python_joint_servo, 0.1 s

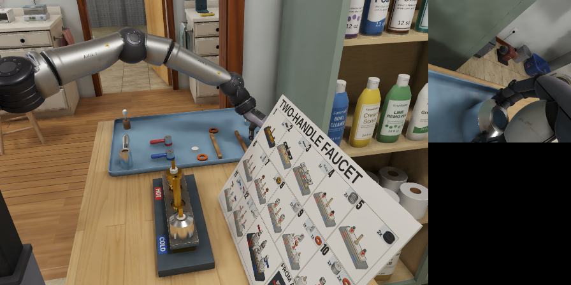R joints 113 57 -60 55 11 -34 58, 139 -759 911, 0 0 -100, -62 -78 0, 45, tips 13 8 105, 20 65 106, 5 66 106, -9 34 55. Torso joints 801. Base. Camera -715 -450 1438, 85 -16 -50, -19 -98 -1
arm.servo_j([1.975, 0.994, -1.046, 0.954, 0.186, -0.585, 1.007])
arm.gripper.move(0.045)
arm.move_thumb(0.013, 0.008, 0.105)
arm.move_index(0.020, 0.065, 0.106)
arm.move_middle(0.005, 0.066, 0.106)
arm.move_ring(-0.009, 0.034, 0.055)
torso.move(0.801)
base.move(0.000, 0.000, 0.000)

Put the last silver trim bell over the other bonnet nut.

arm.gripper.move(0.028)
arm.move_thumb(0.013, 0.021, 0.104)
arm.move_index(0.020, 0.061, 0.105)
arm.move_middle(0.005, 0.060, 0.105)
arm.move_ring(-0.009, 0.034, 0.053)
